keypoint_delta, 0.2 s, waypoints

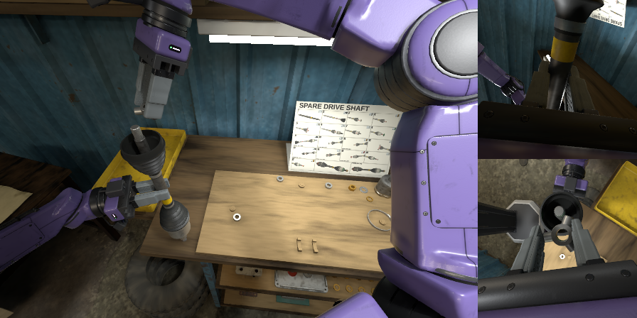R -158 197 331, -38 89 -27, -59 -1 81, 39. L -185 423 319, 97 -1 25, -25 -1 97, 25. Base. Head -23 45. Camera 713, 0 71 71, 100 0 0

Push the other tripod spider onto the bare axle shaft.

R499500499494500508505500493 L500500500503500490498500510 B500500500 E500500
